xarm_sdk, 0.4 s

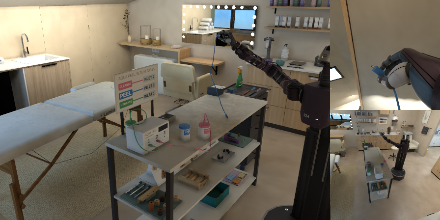R 297 -616 1474, 84 -54 8, -18 -13 97, 8, tips 13 31 103, 20 53 105, 5 50 104, -9 35 47, -18 35 43. Base. Camera 1600 916 1713, -47 -81 -35, -86 51 0
arm.set_servo_cartesian([297.2, -615.7, 1473.9, 85.1, -12.1, 58.4])
arm.set_gripper_position(85)
arm.move_thumb(13.4, 31.0, 103.2)
arm.move_index(20.3, 52.7, 105.2)
arm.move_middle(5.0, 50.4, 104.2)
arm.move_ring(-8.5, 35.4, 47.1)
arm.move_little(-18.3, 35.1, 42.6)
base.move(0.0, 0.0, 0.0)

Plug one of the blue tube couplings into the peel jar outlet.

arm.set_servo_cartesian([297.2, -615.7, 1474.0, 85.1, -12.2, 58.4])
arm.set_gripper_position(0)
arm.move_thumb(14.9, 45.4, 97.8)
arm.move_index(18.3, 43.4, 101.9)
arm.move_middle(4.7, 44.6, 101.7)
arm.move_ring(-8.8, 34.8, 47.9)
arm.move_little(-18.0, 35.1, 42.4)
base.move(0.1, -0.1, 0.0)
